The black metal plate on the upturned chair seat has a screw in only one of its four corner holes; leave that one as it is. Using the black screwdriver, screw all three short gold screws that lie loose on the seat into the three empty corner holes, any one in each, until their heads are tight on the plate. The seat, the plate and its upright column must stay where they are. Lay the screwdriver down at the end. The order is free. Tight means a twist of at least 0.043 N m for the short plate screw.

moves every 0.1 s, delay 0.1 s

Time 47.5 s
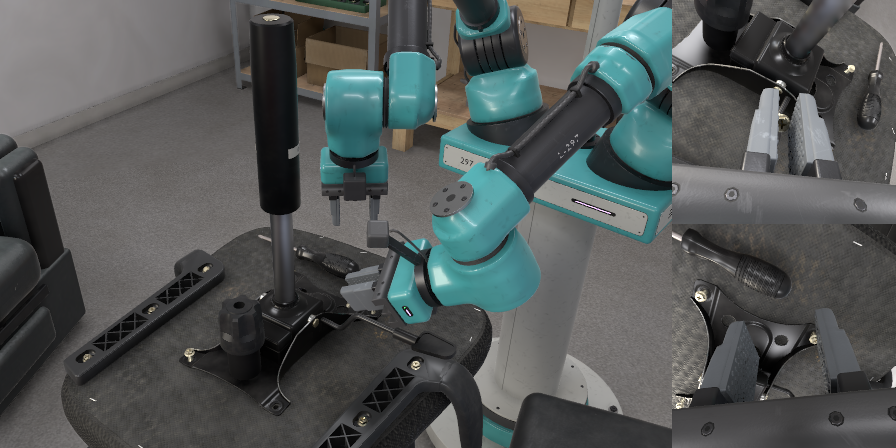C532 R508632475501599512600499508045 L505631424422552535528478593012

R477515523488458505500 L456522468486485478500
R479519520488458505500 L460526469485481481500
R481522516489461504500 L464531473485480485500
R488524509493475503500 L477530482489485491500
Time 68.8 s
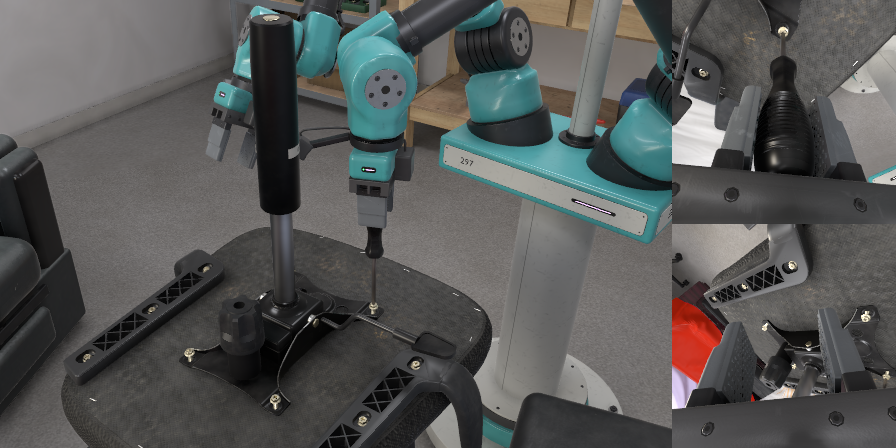C532 R460618494467588465573547549048 L516618453501600501525499597034

L500502500500545500500
L500502500500553500500
L500502500500555500500
L500502500500556500500
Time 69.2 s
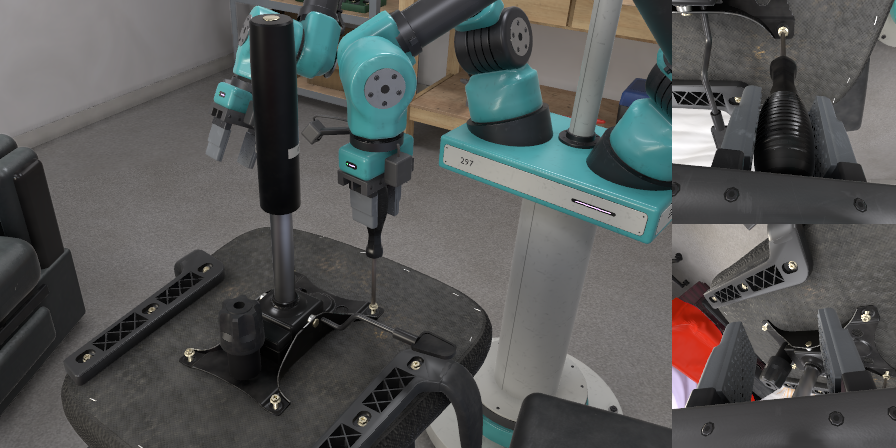C532 R460618494467588465573547549048 L516618453501600500576499565034

L500502500500556500500
L500502500500554500500
L500502500500555500500
L500502500500555500500
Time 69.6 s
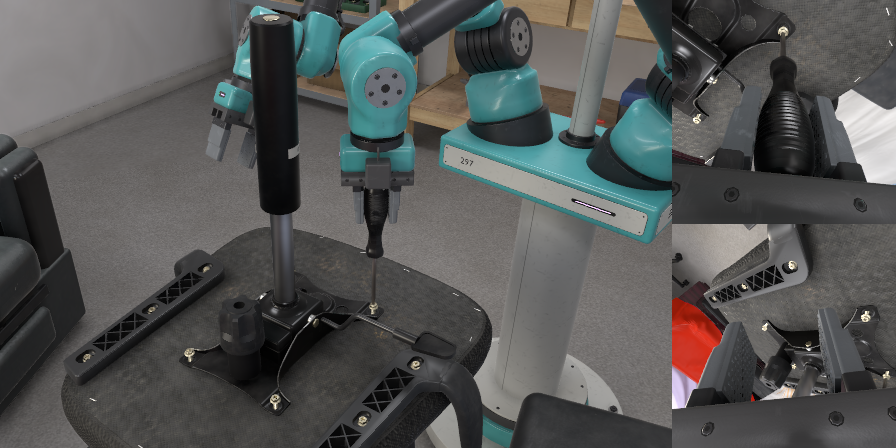C532 R460618494467588465573547549048 L516618453501600499600499490034

L500502499500555500500
L500502499500555500500
L500502500500555500500
L499502500500554500500
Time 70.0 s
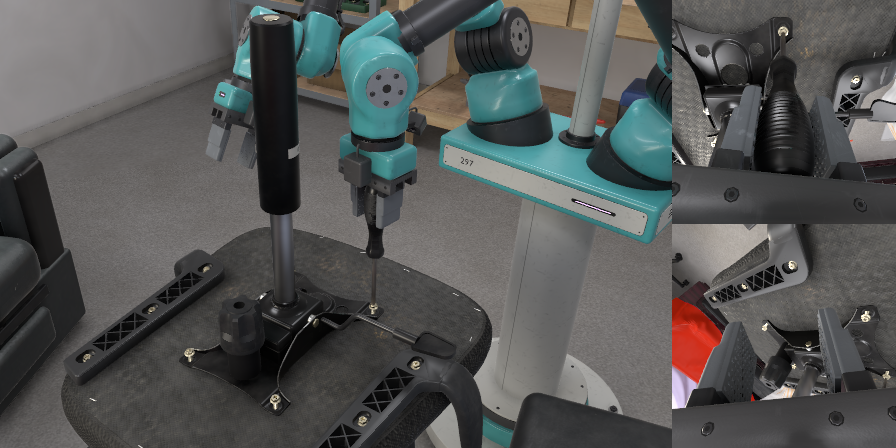C532 R460618494467588465573547549048 L516618453500600499562499422034

L499502500500553500500
L500502500500552500500
L500502500500553501500
L500502500500552500500
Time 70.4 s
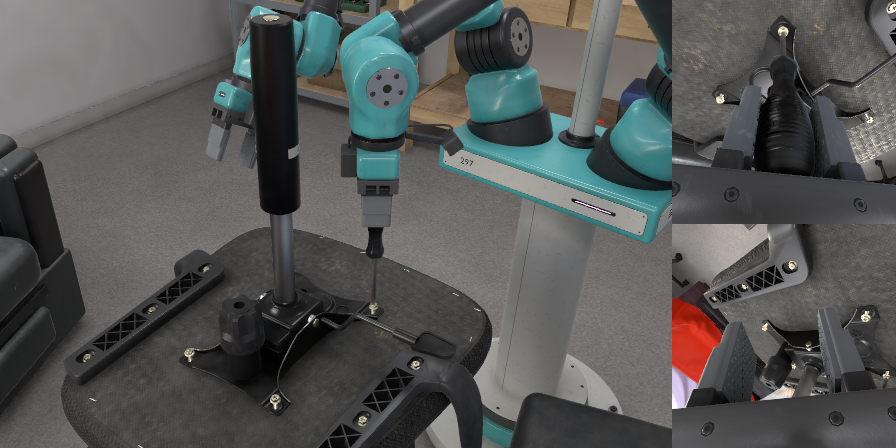C532 R460618494467588465573547549048 L516618453499600499489499401034

L500502500500553500500
L500502500500553500500
L500502500500553500500
L500502500500553500500
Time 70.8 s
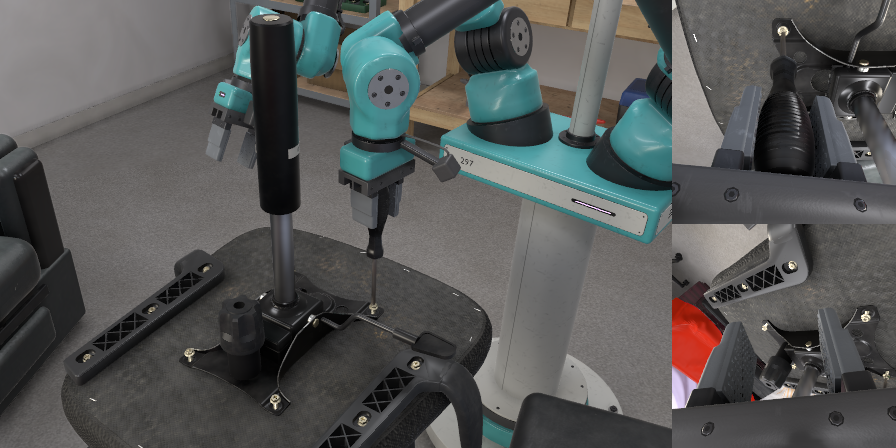C532 R460618494467588465573547549048 L516618453499600500423499436034

L500502500500553500500
L500502500500553500500
L500502500500552500500
L500502500500553501500
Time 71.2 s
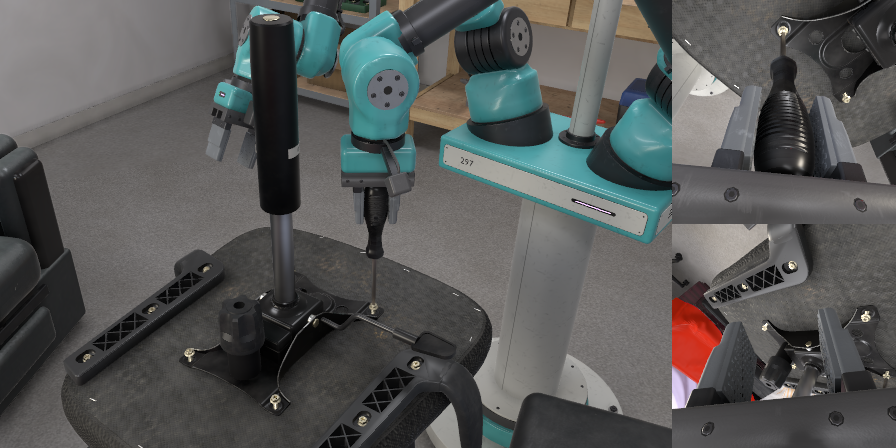C532 R460618494467588465573547549048 L516618453500600501400499508034

L500502500500553501500
L500502500500550500500
L500502500500533500500
L500502500500514500500
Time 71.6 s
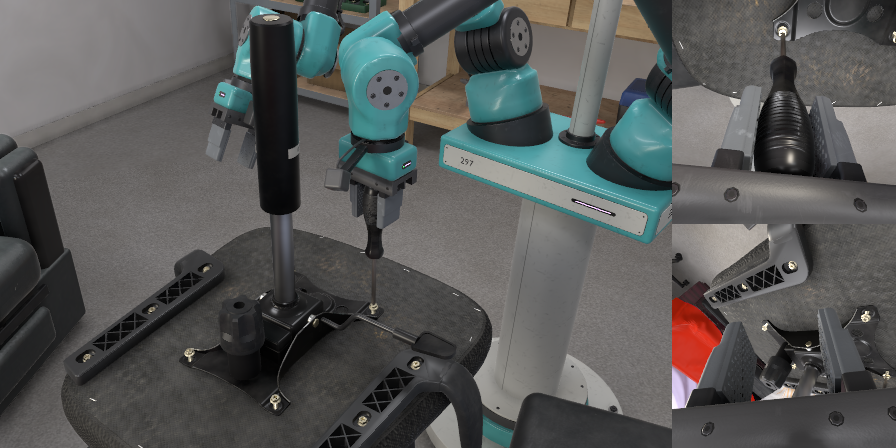C532 R460618494467588465573547549048 L516618453500600501430499572034

hold
hold
L500499500
L500496500500497500500
L500495500500479500500
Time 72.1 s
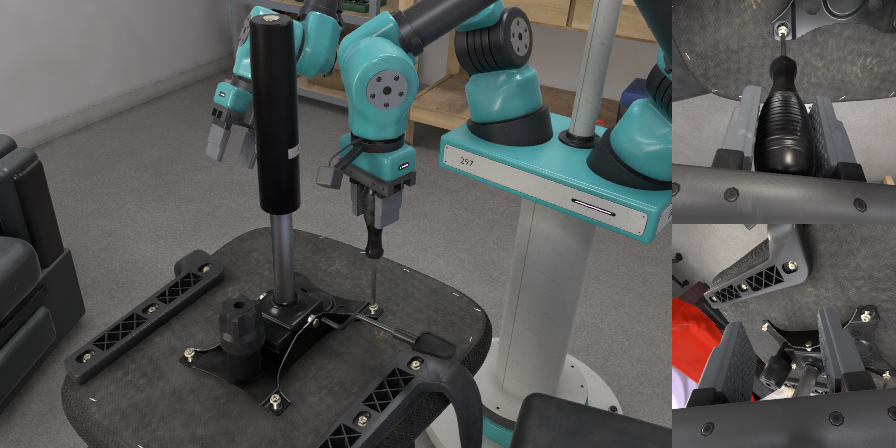C532 R460618494467588465573547549048 L516618453500600501434499575034

L500497499500460500500
L500499499499452500500
L500500500499449500500
L499500501500448500500
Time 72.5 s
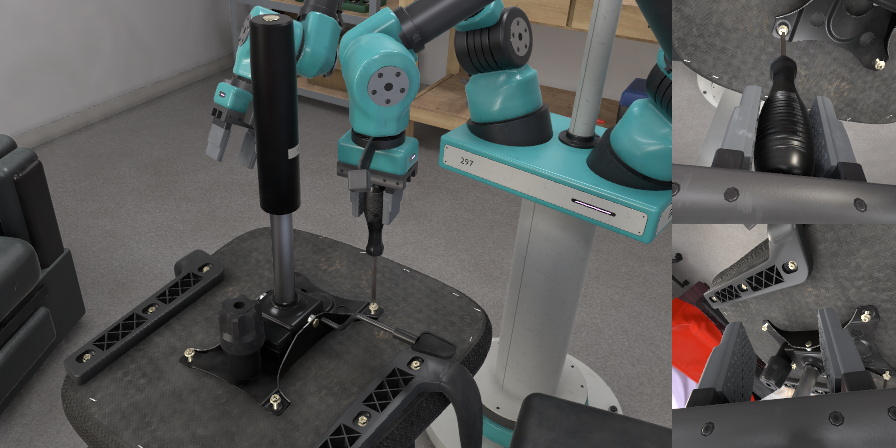C532 R460618494467588465573547549048 L516617453500600501406499535034

L500500500500448500500
L500500500499448500500
L500500500499449500500
L500500500500449500500
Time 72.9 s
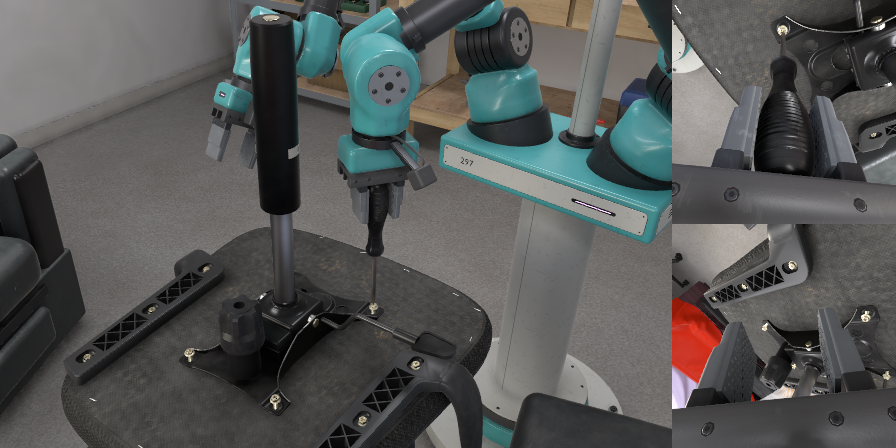C532 R460618494467588465573547549048 L516617453499600500409499459034

L500500500500449500500
L500500500500448500500
L500500500500448500500
L500499500500449500500
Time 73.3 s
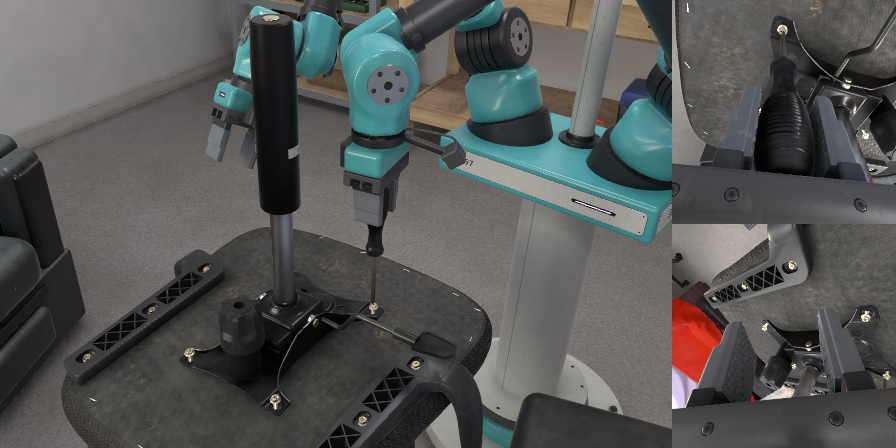C532 R460618494467588465573547549048 L516617453499600499463499407034

L500499500500450500500
L500500500500449500500
L501500500500448500500
L501500500499448500500
